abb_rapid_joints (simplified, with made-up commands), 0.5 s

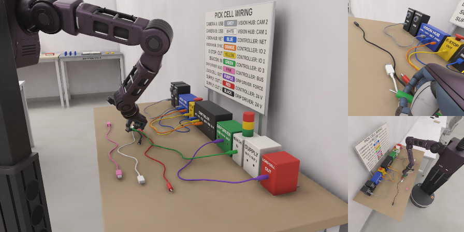R joints 18 81 -88 119 -31 -47 151, 293 -311 19, 19 31 -93, 85 -52 0, 2, tips 15 26 90, 16 45 92, 5 38 52, -8 35 47, -18 35 43. Torso joints 801. Base. Camera -749 -640 417, 94 15 -30, 15 -99 -2
MoveAbsJ [17.9,81.0,-88.1,119.3,-31.1,-46.6,150.8], v10, fine, tool0;
g_MoveTo 2.3;
Set_thumb [14.6,26.1,90.4];
Set_index [15.6,44.6,92.2];
Set_middle [5.4,37.5,52.5];
Set_ring [-8.1,35.5,47.3];
Set_little [-18.2,34.7,42.9];
Set_torso [801.3];
Set_base [0.0,0.0,0.0];

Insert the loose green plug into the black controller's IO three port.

MoveAbsJ [22.1,89.6,-82.9,124.2,-8.3,-47.6,151.8], v150, fine, tool0;
g_MoveTo 0.0;
Set_thumb [15.6,32.1,88.4];
Set_index [17.1,36.7,87.5];
Set_middle [5.4,37.6,52.4];
Set_ring [-9.1,36.5,46.3];
Set_little [-17.7,34.1,43.6];
Set_base [-0.1,0.0,0.0];
